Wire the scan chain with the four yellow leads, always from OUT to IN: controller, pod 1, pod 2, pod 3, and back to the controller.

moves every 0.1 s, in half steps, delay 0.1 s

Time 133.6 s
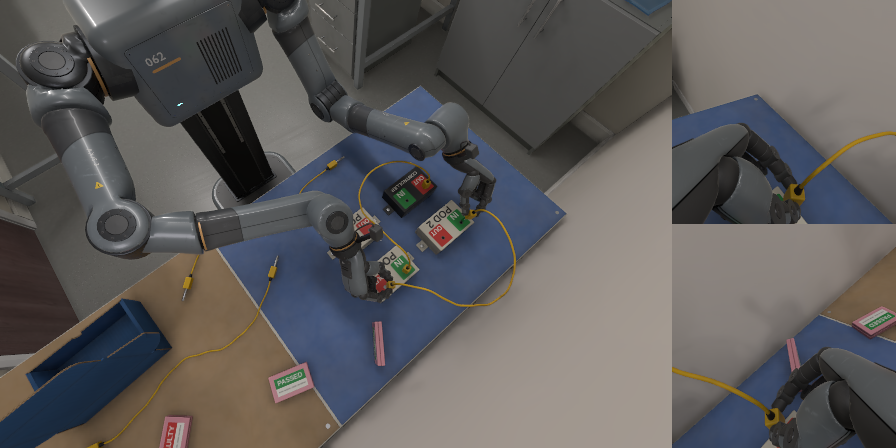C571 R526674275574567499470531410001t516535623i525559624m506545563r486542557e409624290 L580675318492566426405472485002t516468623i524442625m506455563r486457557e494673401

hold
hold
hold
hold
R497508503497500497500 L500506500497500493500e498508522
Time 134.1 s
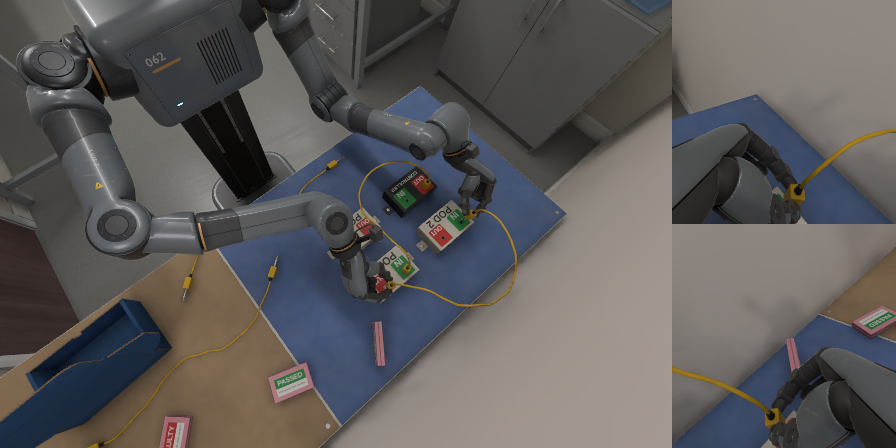C571 R526675275574567499470531410001t516535623i525559624m506545563r486542557e409624290 L580675318492566426405472486002t516468623i524442625m506455563r486457557e494673401

R494514507494500496500e493524503 L499512503494500485500t502488497e497512540
R496516506e494530507 L497516503495500489500t502487496i499513495e499510539
R500512504e497524508 L498512501t502488497i499511496e504504524
R500516500e499522507 L499516498e508502518
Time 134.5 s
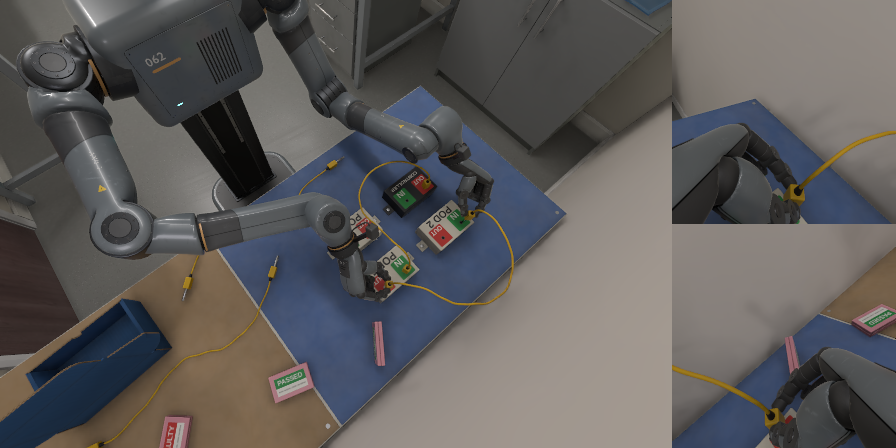C571 R525677276575566497471529409001t516535623i525559624m506545563r486542556e408628291 L580677319496565424403478486002t515468623i524442625m506455563r486457557e494675407

R499518498e499522507 L500518500e507502517
R500510500 L500512500e502500510
Le502500504
hold
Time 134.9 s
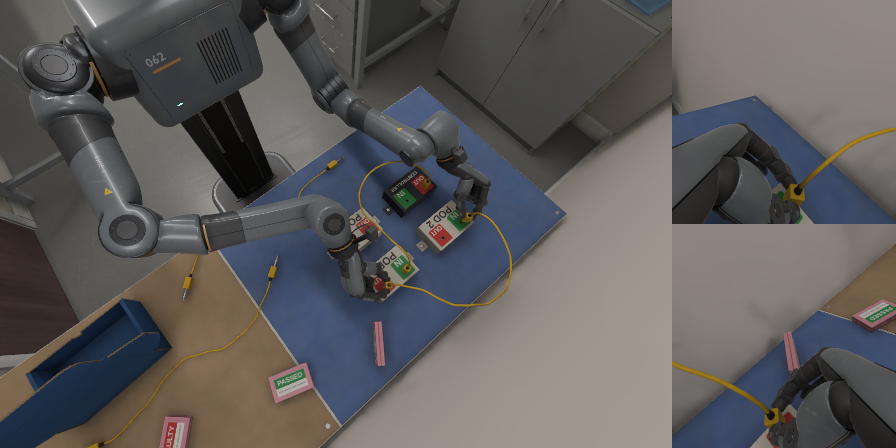C571 R525680276575566497471529409001t516535623i525559624m506545563r486542557e408632292 L580681318496565424403478486002t515467624i524442625m506455563r486457557e495675410

hold
hold
hold
hold
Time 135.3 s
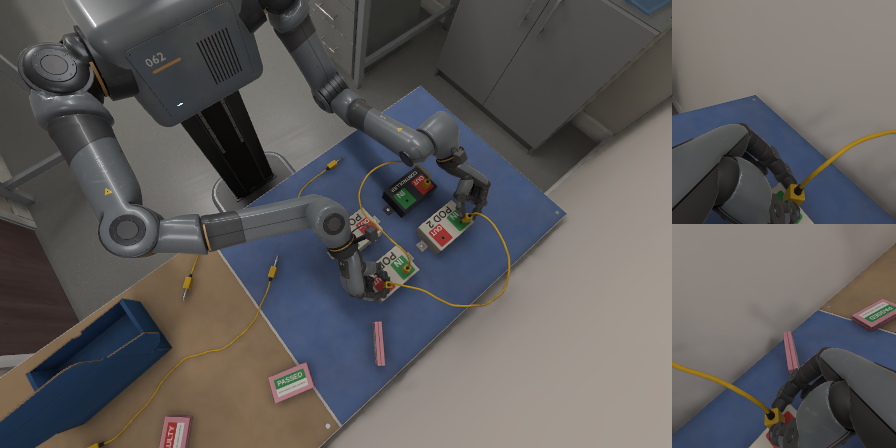C571 R525680276575566497471529409001t516535623i525559624m506545563r486542556e408632292 L580681318496565424403478486002t515467624i524442625m506455563r486457557e495675410

R500506500 L500506500
R501512502e499520509 L499512498
R501514502e500526511 L499512498
R501512502e502522510 L499510498t501487496i499513495
R503512501e499520509 L502512499t502485495i499515494
